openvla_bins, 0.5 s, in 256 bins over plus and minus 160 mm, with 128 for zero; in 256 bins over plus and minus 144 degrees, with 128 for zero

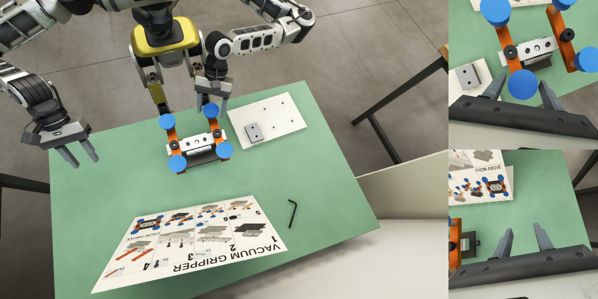R -398 31 583, 16 78 60, -94 31 -14, 43. L -46 -130 694, -15 72 68, -97 -24 4, 68. Base. Camera 762, 4 -33 -94

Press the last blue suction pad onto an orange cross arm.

128 128 128 128 128 128 101 131 102 78 128 128 128 158 128 128 128
